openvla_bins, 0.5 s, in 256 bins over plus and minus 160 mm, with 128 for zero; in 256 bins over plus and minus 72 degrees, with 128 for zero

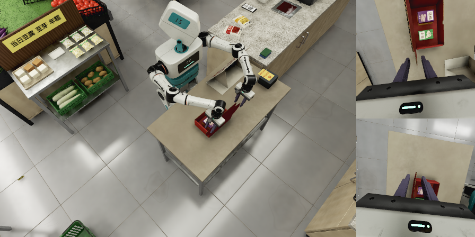R 213 70 1569, -13 55 83, -68 -66 33, 40. L 435 -113 1651, -5 49 87, -67 -66 33, 40. Base. Camera 1664, -8 -48 -88

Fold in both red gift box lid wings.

130 144 160 127 128 128 0 129 142 159 128 127 128 0 128 128 128
